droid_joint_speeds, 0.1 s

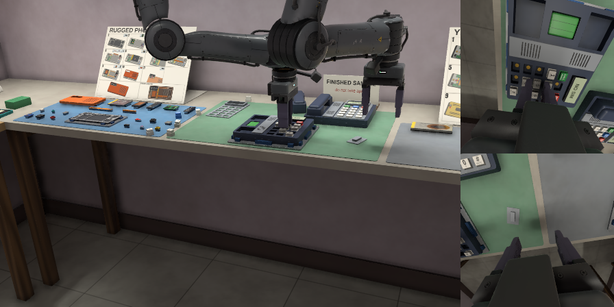R joints -22 -12 25 116 -33 -92 5, 272 -310 101, 0 0 -100, 0 -100 0, 71. L joints -3 -6 -55 83 59 -82 86, 270 -45 48, 0 0 -100, 100 1 0, 23. Torso joints 575. Base. Camera -986 -480 494, 83 41 -38, 42 -91 -6

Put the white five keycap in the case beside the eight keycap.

[0.00, 0.00, 0.00, 0.00, 0.00, 0.00, 0.00, 0.24, 0.00, 0.00, 0.00, 0.00, 0.00, 0.00, 0.00, 0.70, 0.000, 0.000, 0.000, 0.00]
